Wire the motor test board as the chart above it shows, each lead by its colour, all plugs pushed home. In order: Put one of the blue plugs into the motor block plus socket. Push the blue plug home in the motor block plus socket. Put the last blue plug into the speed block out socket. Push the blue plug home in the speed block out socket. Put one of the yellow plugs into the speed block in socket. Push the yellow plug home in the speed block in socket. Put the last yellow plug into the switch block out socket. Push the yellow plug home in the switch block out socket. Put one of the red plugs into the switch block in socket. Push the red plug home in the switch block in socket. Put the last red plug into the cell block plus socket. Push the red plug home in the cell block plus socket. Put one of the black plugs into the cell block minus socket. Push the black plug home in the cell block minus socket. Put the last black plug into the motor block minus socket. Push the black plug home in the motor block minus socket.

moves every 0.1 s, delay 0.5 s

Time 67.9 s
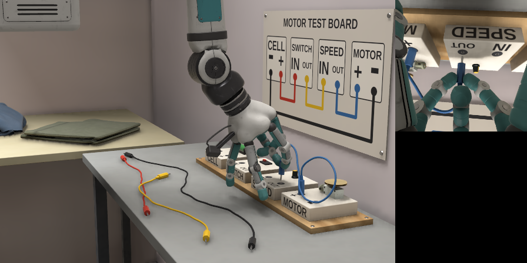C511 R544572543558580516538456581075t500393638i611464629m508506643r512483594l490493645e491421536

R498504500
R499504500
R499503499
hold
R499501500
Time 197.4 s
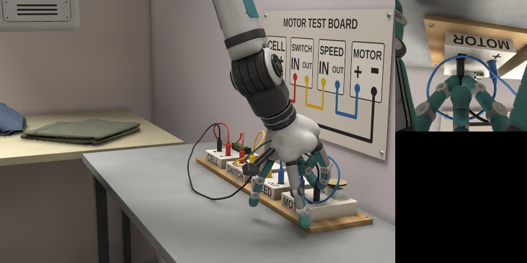C511 R555573512546584528527456586078t500392638i611464629m504512647r512483593l487500647e487429514

Rt500499499
Rt500501500
Rm500499500
Rt500499500
Rl500500499
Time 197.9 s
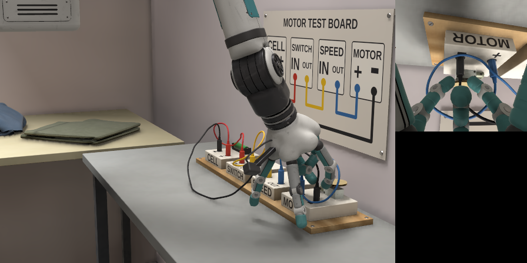C511 R555573512546584528527456586093t500376623i611464629m510516647r512483593l482496647e487429514

hold
hold
R497495499
R495489498
R492481496
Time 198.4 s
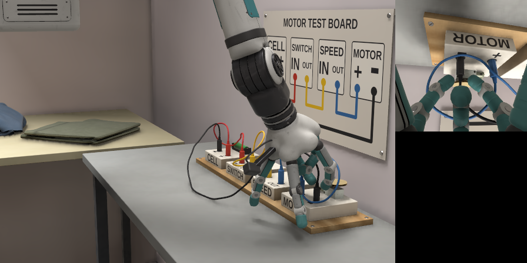C511 R555573512546584528527456586093t500376623i611464629m510515647r512483593l483495646e487429514

R487474495
R481463492
R474456490
R468456489
R465458490
R466461490
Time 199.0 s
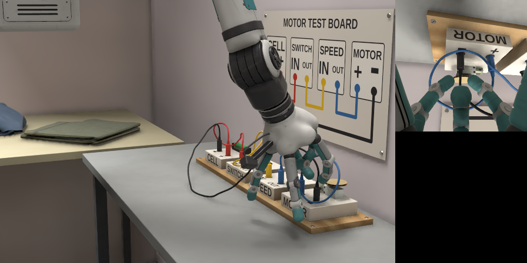C511 R553567511546584528527456586093t500375623i611464629m510515647r512483593l483495646e483422513

R469466491
R477474494
R485481496
R491487498
R495492499
